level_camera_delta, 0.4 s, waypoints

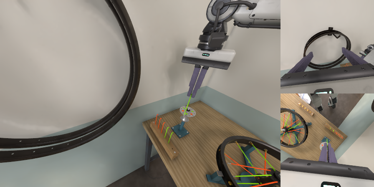R 210 214 314, -1 100 -1, -80 0 60, 4. L -289 -172 -71, -9 34 94, 95 -26 19, 128. Base. Head 3 34. Camera 1392, 0 57 82, 100 0 0

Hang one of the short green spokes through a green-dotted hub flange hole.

R514505525501498499496 L500500500 B500500500
